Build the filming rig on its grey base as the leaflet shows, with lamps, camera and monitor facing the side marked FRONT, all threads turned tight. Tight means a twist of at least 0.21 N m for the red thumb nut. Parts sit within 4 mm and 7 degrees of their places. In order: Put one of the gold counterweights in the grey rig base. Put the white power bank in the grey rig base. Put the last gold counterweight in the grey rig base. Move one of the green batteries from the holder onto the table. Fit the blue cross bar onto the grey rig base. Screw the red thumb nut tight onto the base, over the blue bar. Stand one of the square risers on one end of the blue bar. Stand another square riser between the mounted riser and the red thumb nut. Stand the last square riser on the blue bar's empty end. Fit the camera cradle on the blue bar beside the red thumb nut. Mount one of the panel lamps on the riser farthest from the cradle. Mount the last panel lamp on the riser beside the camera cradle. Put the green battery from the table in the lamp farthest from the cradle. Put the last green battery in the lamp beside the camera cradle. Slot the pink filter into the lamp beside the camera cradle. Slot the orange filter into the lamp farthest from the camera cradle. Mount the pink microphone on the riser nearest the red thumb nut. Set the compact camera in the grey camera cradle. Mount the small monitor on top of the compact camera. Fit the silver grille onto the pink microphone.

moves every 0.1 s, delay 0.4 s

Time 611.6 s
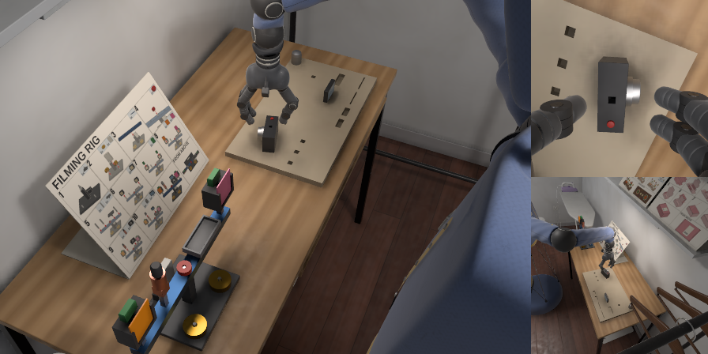C547 R502757548500600500401500514064t500456677i515543678m485543678e604634555

R500521498e496511501
R501516499
R500508499
R500503498
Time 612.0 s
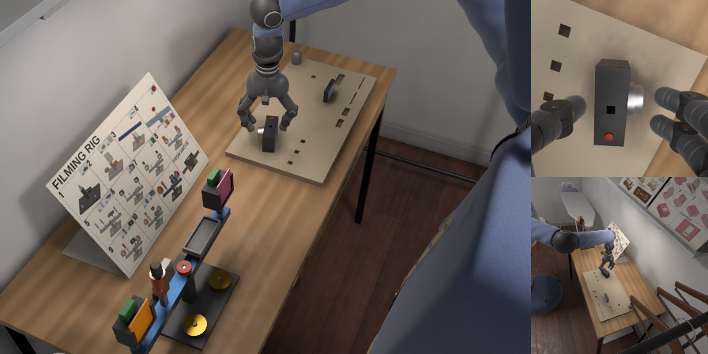C547 R502765548500600500401500513064t500456677i515543678m485543678e603639555

hold
hold
Rt500504500i500495500m500496500
Rt500512500i500488500m500488500
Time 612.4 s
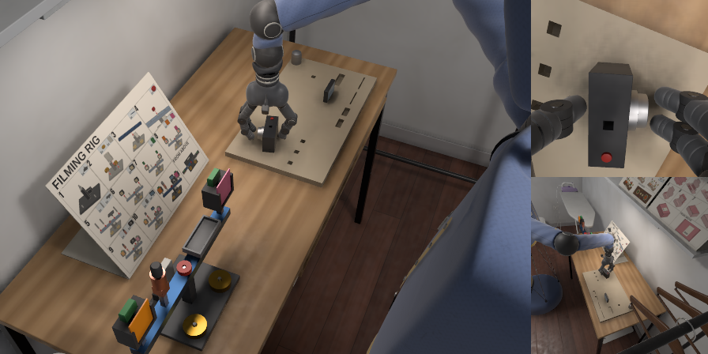C547 R502771548500600500401500513064t500456677i515543678m485543678e601640555

Rt500512500i500488500m500488500
Rt500505499i500496499m500496499
Rt500510497i500493498m500493498
Rt500517494i500487496m500487496
Rt500519494i500486496m500486496
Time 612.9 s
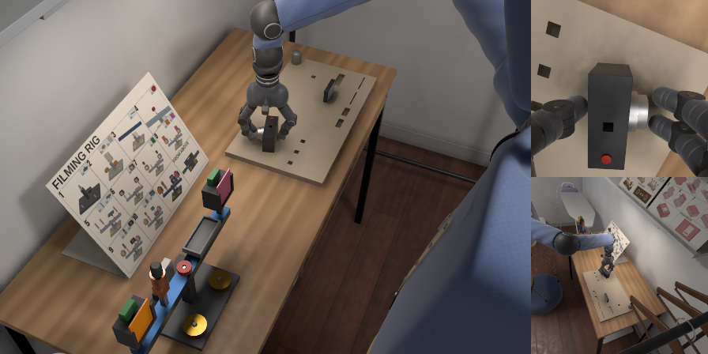C547 R502771548500600500401500513051t500463677i515537679m485536678e601641555

Rt500519494i500484496m500484496
Rt500519495
hold
hold
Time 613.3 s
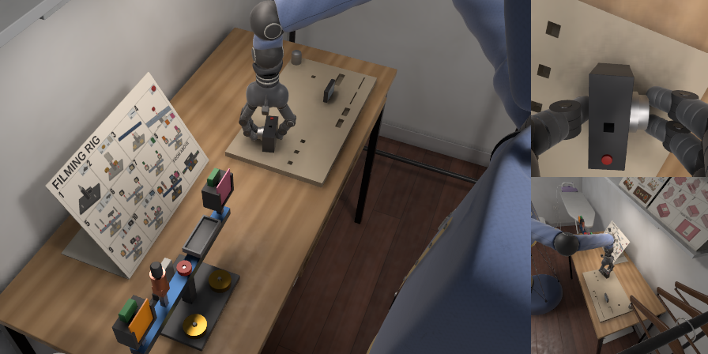C547 R502771548500600500401500513046t500465676i515534678m485534677e601641555

hold
hold
R500497499
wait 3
R501490498
R500481497
R498468492500497500500
R496457486500494500500e500479497
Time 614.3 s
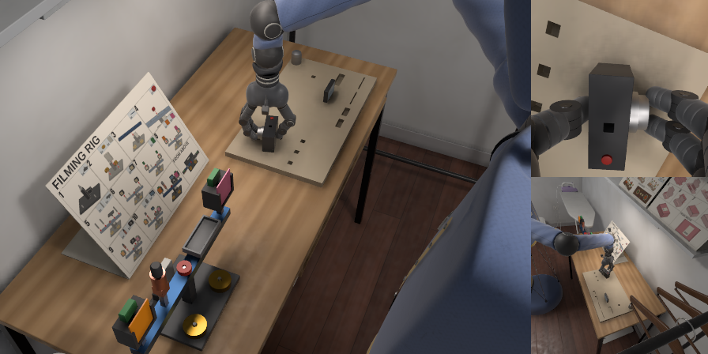C547 R502771548500600500401500513046t500465676i515534678m485534677e602641555

R493455477500489500500e494476495
R490460471500485499500e490479495
R490469469500483499500e488484495
R491476471500482499500e488486495
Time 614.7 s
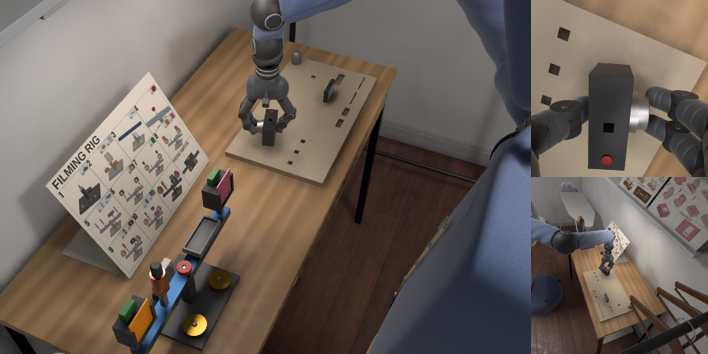C547 R502759545499600500400499509046t500465676i515534678m485534677e603634555

R493481474500482499500e488488495
R493483474499482500500e488489495
R492483474499482500500
R492483474500482500500
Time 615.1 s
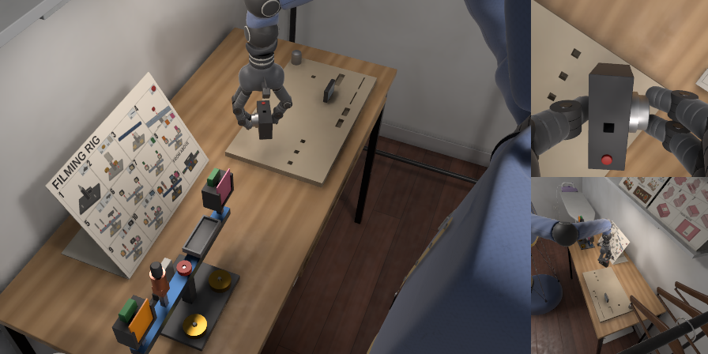C547 R497744531500600501402500480046t500465676i515534678m485534677e599626552

R493484474500482500500
R493484475500482499500
R493484475500482499500e485482491
R492485474500482500500e485471487
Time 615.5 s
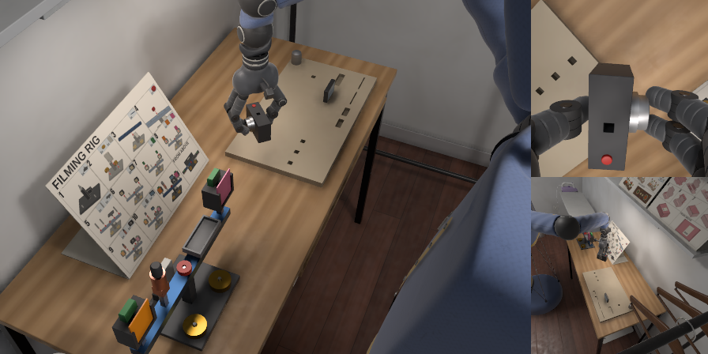C547 R494738522499600500410499457046t500465676i515534678m485534677e594620550

R493484474500482500500e486474487
R493483474500482500500e487484490
R493484475500482500500e488489492
R493484475500482500500e488489492
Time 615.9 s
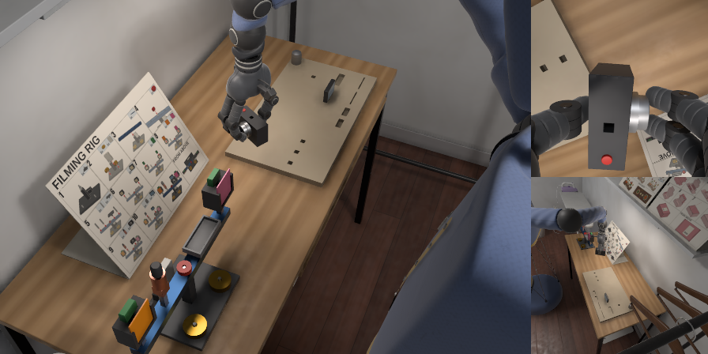C547 R491733511500600500425500434046t500465676i515534678m485534677e587611546

R492484474499482500500e487489491
R492484475499482500500
R493484475500482500500
R493484474500482500500
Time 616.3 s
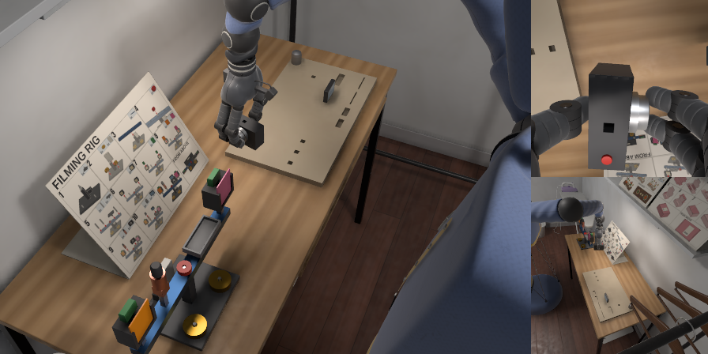C547 R487726500500600500446500416046t500465676i515534678m485534677e581604541

R492485474500482500500
R493485474500482500500e487488488
R493484475500482500500e487487487
R492483475500482500500e488488488
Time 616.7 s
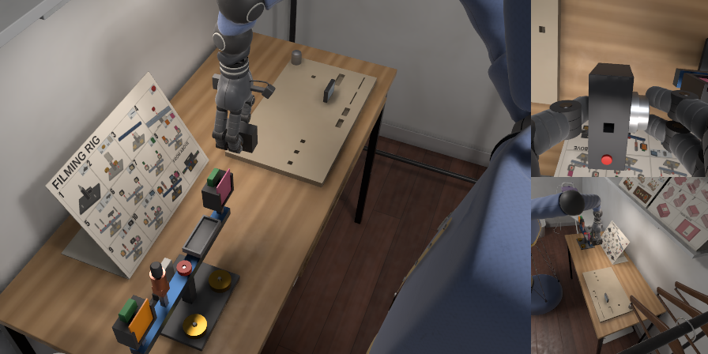C547 R484720489500600500472500404046t500465676i515534678m485534677e576598537

R493484474500482500500e487489488
R493485474500482500500e488489488
R492484475500482500500e488489487
R492484474500482500500e489490487
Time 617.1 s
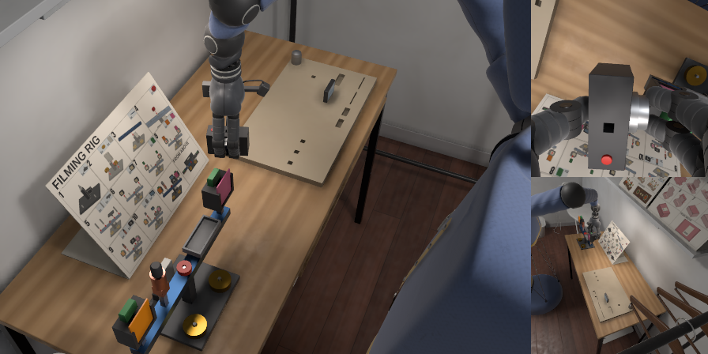C547 R480713477500600500503500400046t500465676i515534678m485534677e570592531

R493485474500482500500e489490487
R493485474500482500500e489489487
R492484474500482500500e488489486
R492486474500483500500e488490486
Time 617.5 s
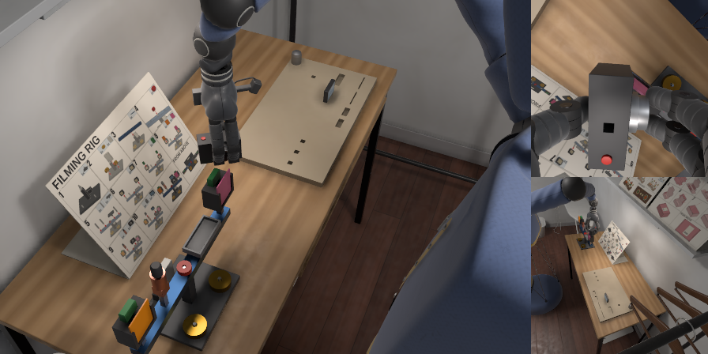C547 R477708468500600500527500404046t500465676i515534678m485534677e564586524

R492489473500482500500e487492485
R492493473499482500500e486494485
R492500473499482500500
R493508475500482500500
